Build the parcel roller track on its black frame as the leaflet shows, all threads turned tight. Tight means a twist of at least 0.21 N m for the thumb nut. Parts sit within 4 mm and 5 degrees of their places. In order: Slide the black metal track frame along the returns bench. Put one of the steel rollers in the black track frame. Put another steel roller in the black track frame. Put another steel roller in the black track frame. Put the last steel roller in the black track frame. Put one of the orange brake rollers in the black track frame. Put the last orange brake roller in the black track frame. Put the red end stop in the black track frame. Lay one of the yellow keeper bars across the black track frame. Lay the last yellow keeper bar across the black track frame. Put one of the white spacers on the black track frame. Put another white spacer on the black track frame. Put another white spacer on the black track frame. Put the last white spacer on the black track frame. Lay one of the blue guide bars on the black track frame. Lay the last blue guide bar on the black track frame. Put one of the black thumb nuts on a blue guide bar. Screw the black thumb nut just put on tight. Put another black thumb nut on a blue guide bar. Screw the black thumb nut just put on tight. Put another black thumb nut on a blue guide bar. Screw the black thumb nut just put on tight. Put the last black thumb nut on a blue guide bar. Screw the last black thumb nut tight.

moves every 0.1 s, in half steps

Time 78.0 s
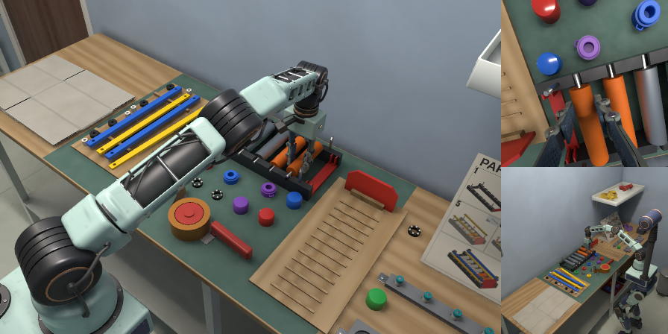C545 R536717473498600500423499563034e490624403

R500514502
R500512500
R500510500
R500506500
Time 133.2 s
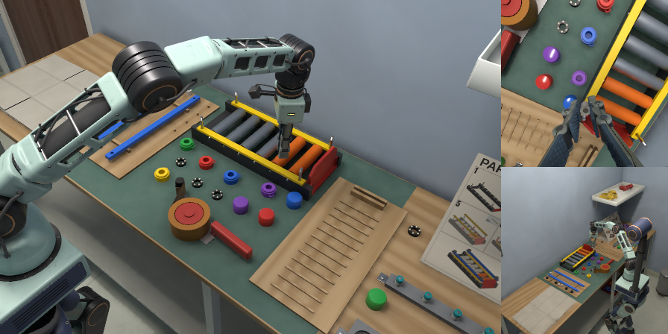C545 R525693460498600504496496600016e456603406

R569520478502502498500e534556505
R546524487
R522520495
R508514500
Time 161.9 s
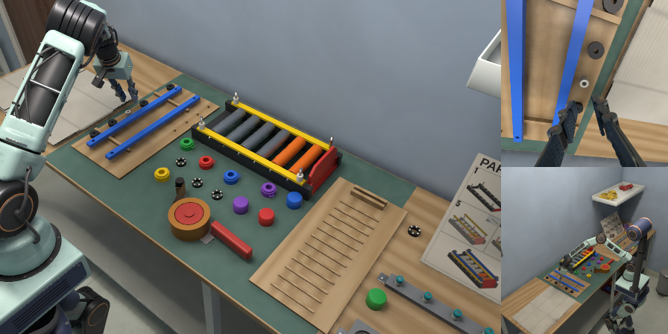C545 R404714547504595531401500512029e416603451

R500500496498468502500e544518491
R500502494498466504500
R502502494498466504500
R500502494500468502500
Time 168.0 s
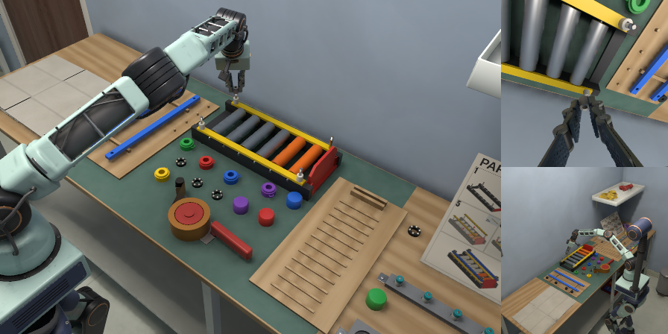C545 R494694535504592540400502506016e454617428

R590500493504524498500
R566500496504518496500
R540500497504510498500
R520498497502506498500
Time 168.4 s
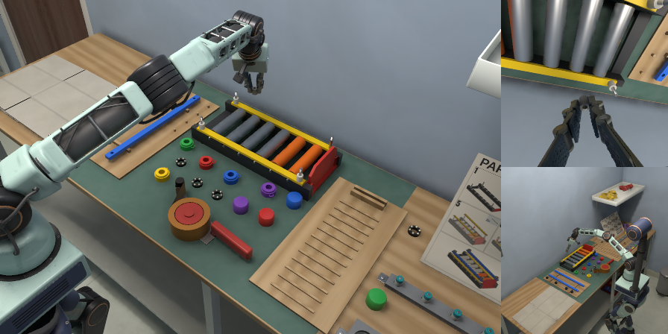C545 R507694534510591541402503518016e455622430

hold
hold
hold
hold
B500498500
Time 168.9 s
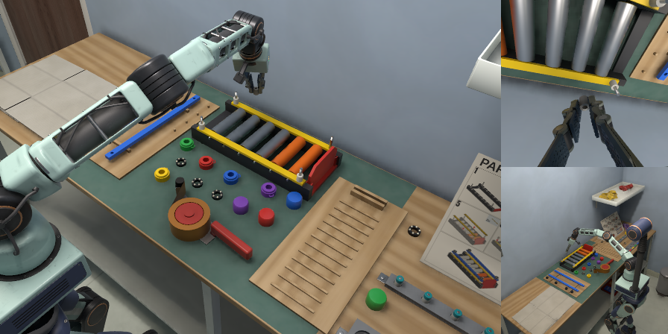C545 R507694534511591541402503518016e455622430

B500494500
B500489500
B500485500
B500481500
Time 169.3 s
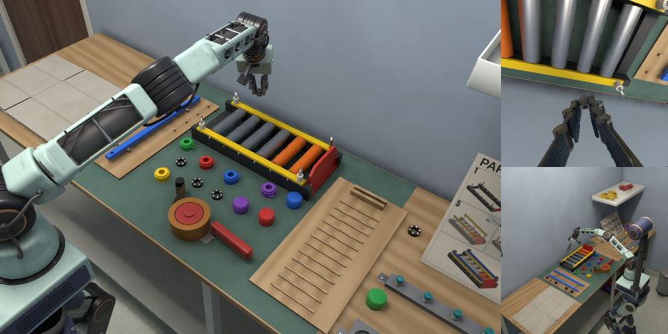C545 R511694531511591541402503518016e458622427

B500477500
B500473500
B499471500
B499468500
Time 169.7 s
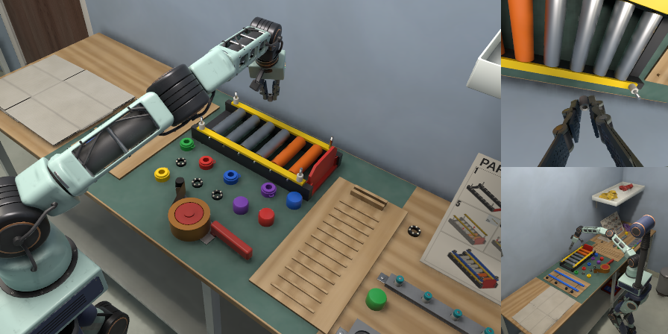C545 R519694524511591541402503518016e467622420

B500466500
B500464500
B500463500
R500500500 B500463500
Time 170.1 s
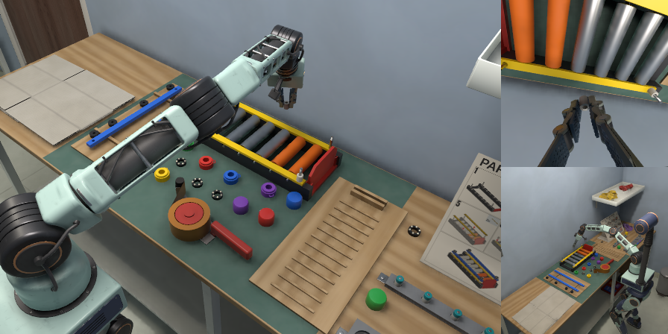C545 R531694514510591541402503518016e479622410

B500462501
B499463501
B499464500
B500466499
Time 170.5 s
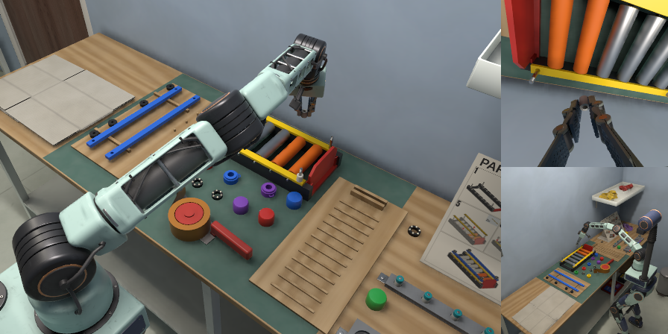C545 R544694503510591541402503518016e491622400

B500468500
B500470500
B500473500
B500476500
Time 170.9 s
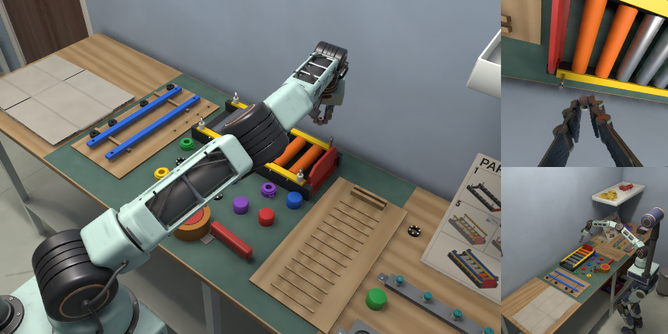C545 R554694495510590541402503518016e502622391

B500480500
B500484500
B499488500
B499492500
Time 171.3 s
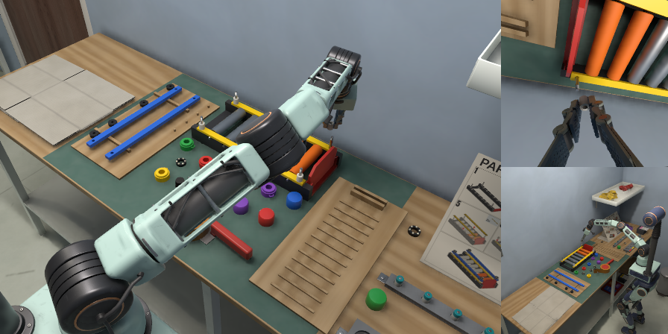C545 R560695490510591541402503518016e507622387

hold
hold
hold
hold
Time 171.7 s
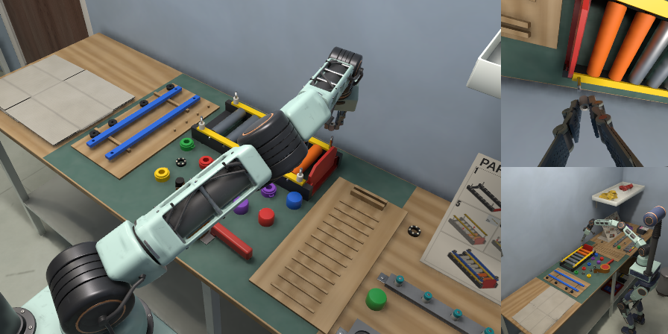C545 R560695490510591541402503518016e508622386

hold
R504500500
R506500498
R508508498
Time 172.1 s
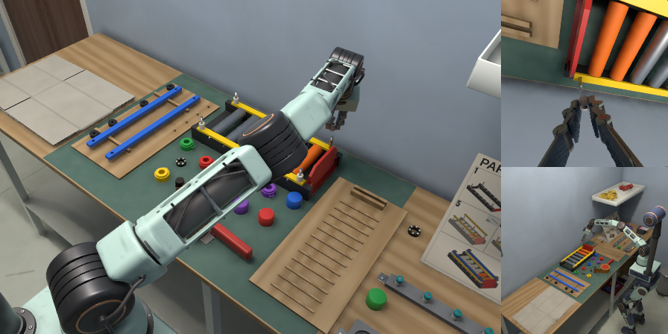C545 R561695490510591541402503518016e508623386

R508514498
R506516498
R502512500500502500500
R500506500
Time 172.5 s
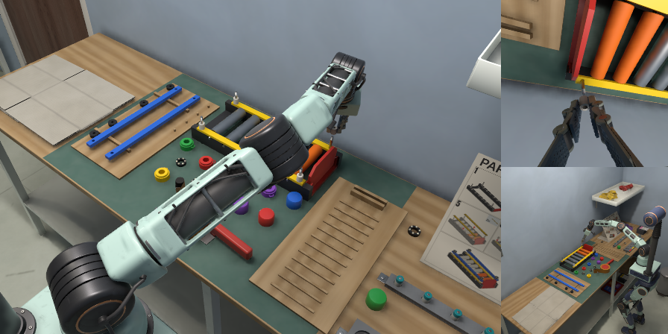C545 R562698489511591541402503519016e508625386

hold
hold
R500508500
R500516500
R500518500
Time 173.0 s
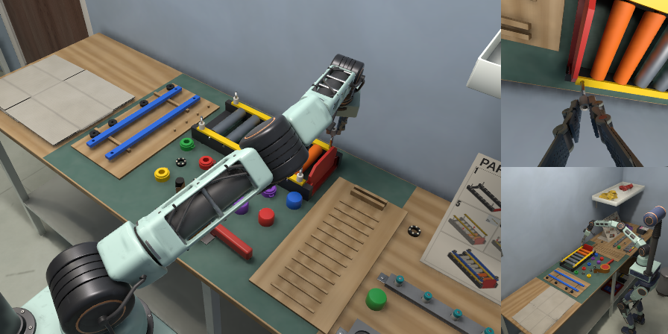C545 R562699489511591541402503519016e509625386

R500516498
hold
R500504500
hold
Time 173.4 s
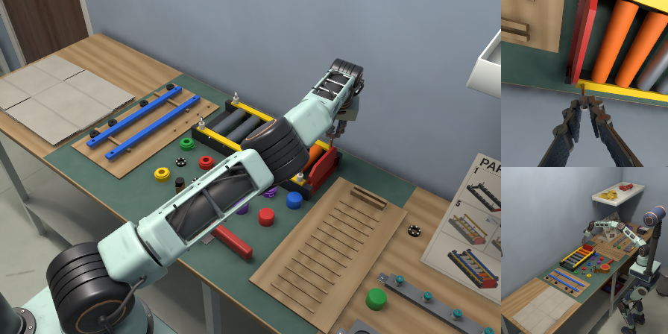C545 R562701489511591541402503519016e509626386

hold
R498506500
R496514500
R498518500
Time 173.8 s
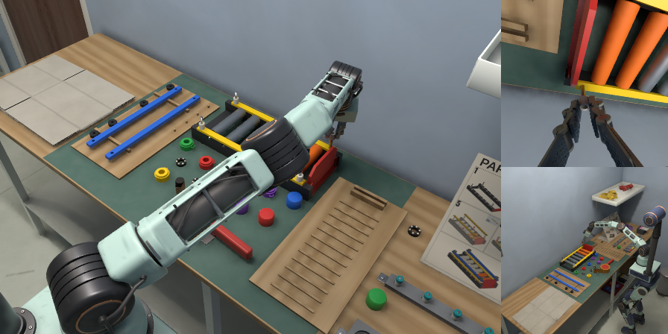C545 R562703489511590541402503519016e509626386

R498518500
R498512500
hold
hold
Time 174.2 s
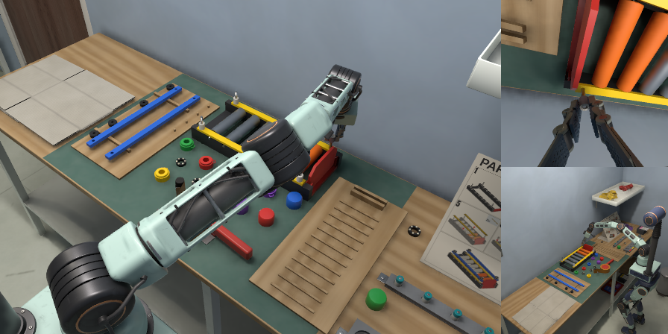C545 R562705489511590541402503519016e509627386

R498508500500498504500
R500516498500498506500
R502524498500500506500
R500526498500500506500
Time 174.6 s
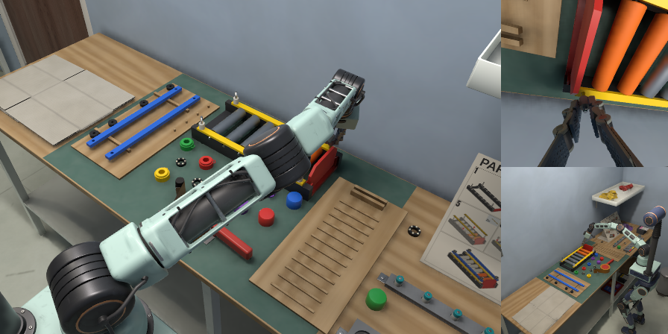C545 R562709489508591542402500519016e510630387

R500520500
R500516500
R500510500
R500506500500500500513
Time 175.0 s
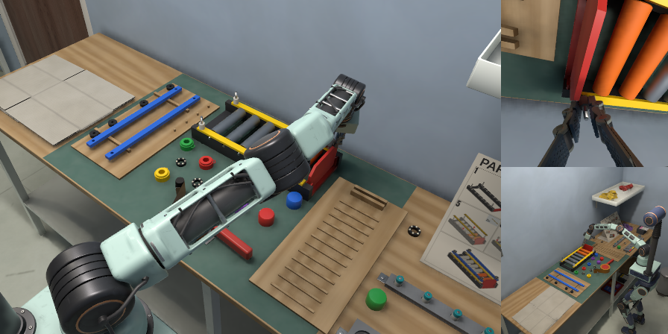C545 R562712489506591542402499518016e510633388

hold
hold
hold
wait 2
R500492496
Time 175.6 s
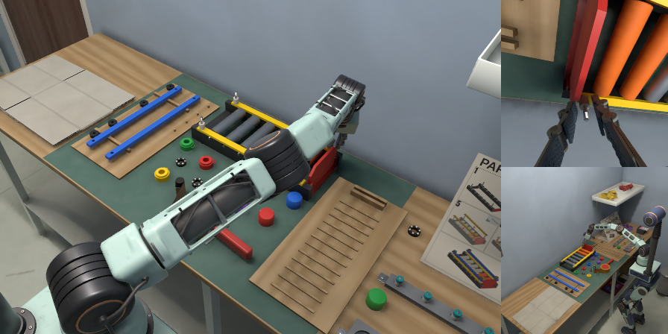C545 R562712489506591542402498518029e510633388

R498482490
R497464482
R495450478500502500500
R493434478498502500500
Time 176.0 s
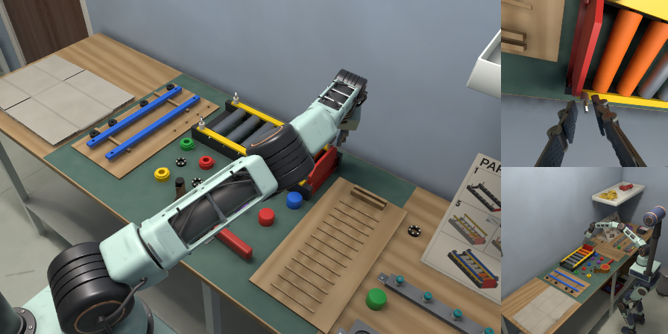C545 R561705486507591542402499519029e511626383

R487424480496504500500
R482412485492506500500e484452492
R478404489490508500500
R476398495490510502500
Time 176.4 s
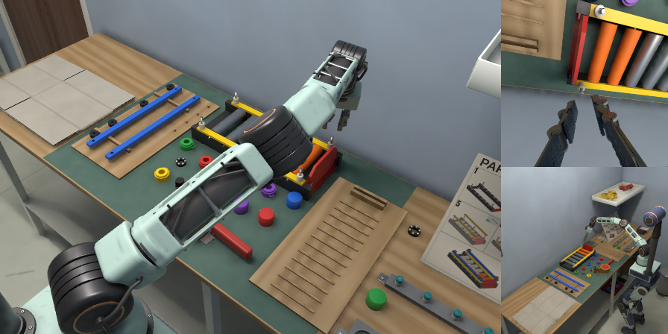C545 R558686482509593537403500523029e507615381

R472398497488510500500
R464404495488510500500
R452420493488510500500
R436444490488510498500
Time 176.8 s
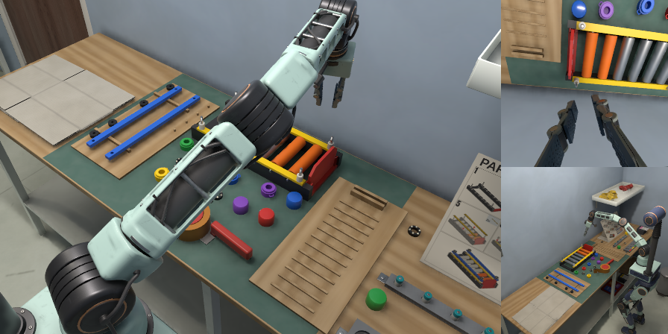C545 R550666481511595528405502530029e499606386

R418468486488510498500
R404486485488512498500
R398496485488512498500
R394500485488510500500e460458491
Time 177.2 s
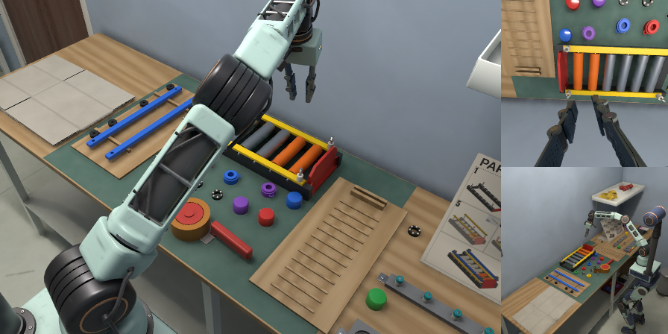C545 R530662478515597519408507538029e490594383

R389500483488510500500e460464493
R393500483488510498500e458468499
R392500485488510498500
R392500485488510498500
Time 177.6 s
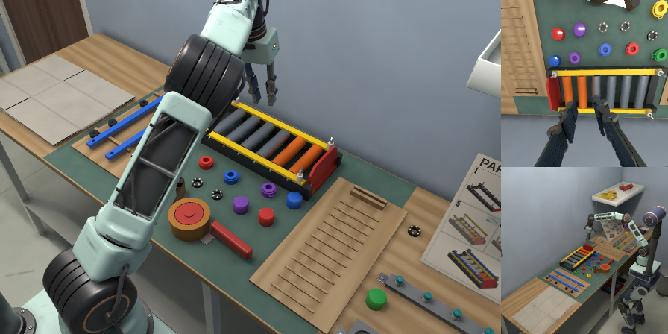C545 R506662475517598509411512544029e480586382

R393502483488510498500
R393504483490512498500
R398508485490512498500
R416526489488510498500
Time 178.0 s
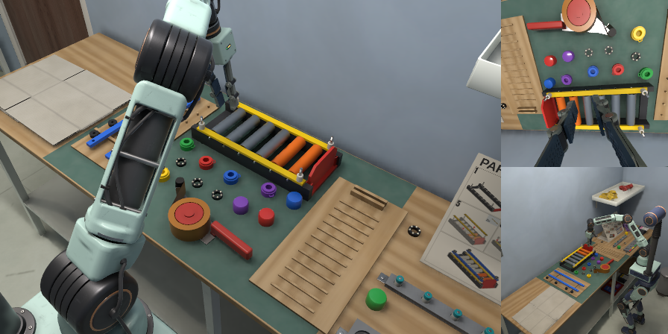C545 R483662471520598499415517550029e470582385

R434550492488510496500
R452578493490510496500
R468594495490510496500e501536542
R474604497490510496500
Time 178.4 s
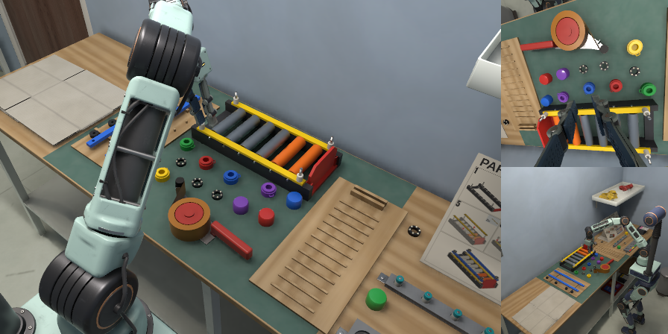C545 R472678470522597489420525555029e467587393

R476604499490510496500
R478596497492510496500
R482586497492508496500
R488562498494506496500
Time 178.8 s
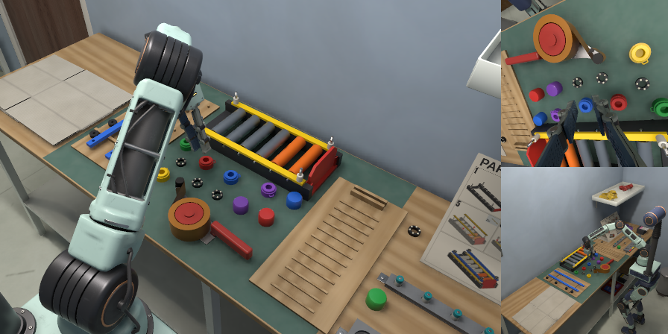C545 R467699469524595480425531558029e465597404

R490540500
R496518500500502500500
R500506498
hold
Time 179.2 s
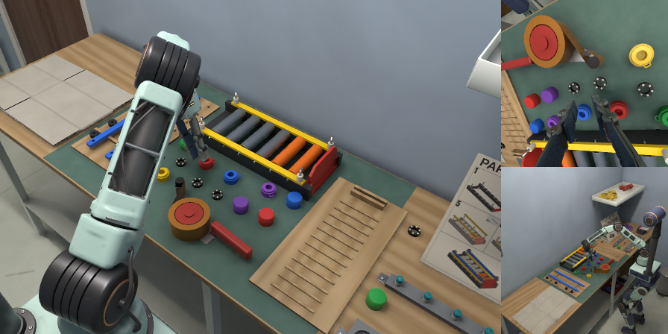C545 R466705469525594478427533559029e465600406

hold
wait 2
B500501500
B500504500
B500508500
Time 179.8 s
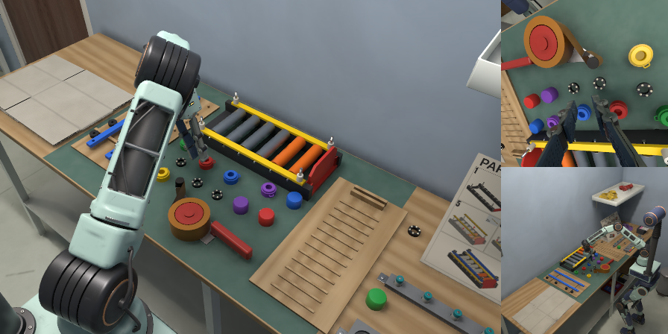C545 R465704469525594478427533560029e464600407

B500513500
B500518500
B500521500
B501524500
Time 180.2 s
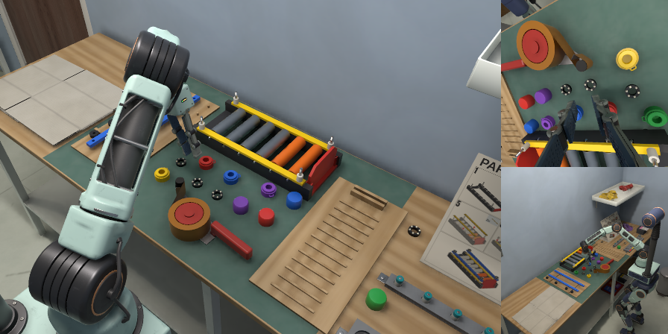C545 R460704474525594478427533559029e459600411

B501528500
B501531500
B500532500
B500535500
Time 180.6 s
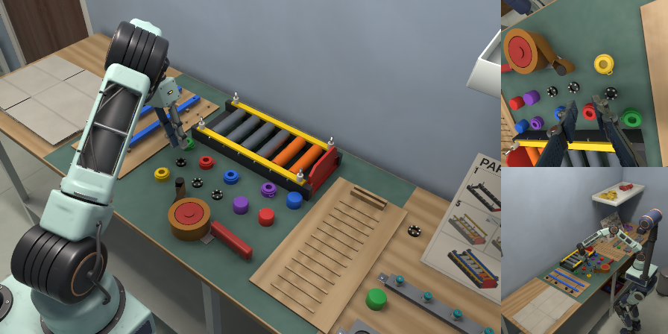C545 R450704482525594478427533559029e449600420

B500536500
B501537500
B501537500
B501537500
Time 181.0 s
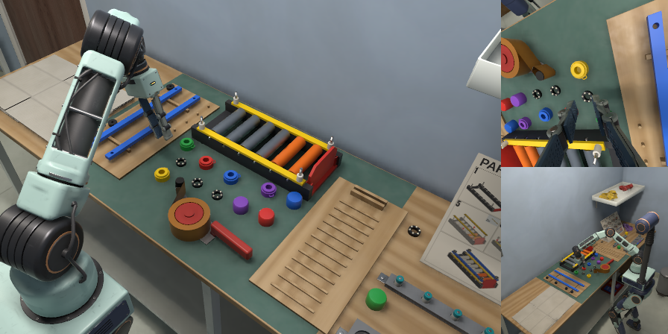C545 R438704492525594478427533559029e436600430

B500537500
B500536500
B500534500
B501532500
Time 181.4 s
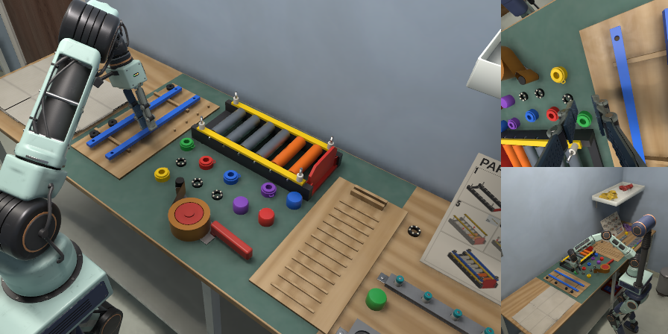C545 R425704503525594478427533559029e424600440

B501529500
B500526500
B500523500
B500520500
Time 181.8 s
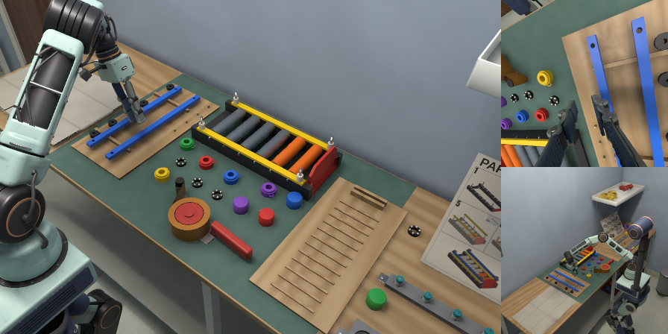C545 R416704510525594478427533559029e415600448

B501516500
B500511500
B500507500
hold
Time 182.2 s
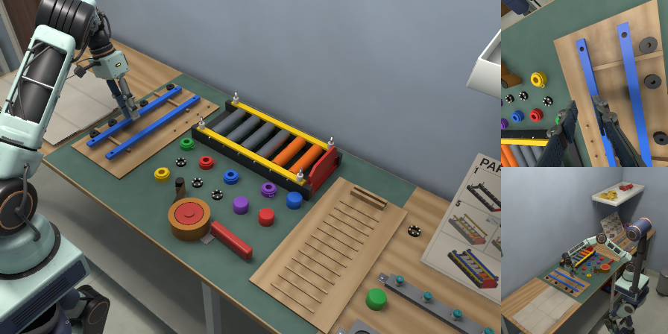C545 R412704513525594478427533559029e411600451

hold
hold
hold
hold
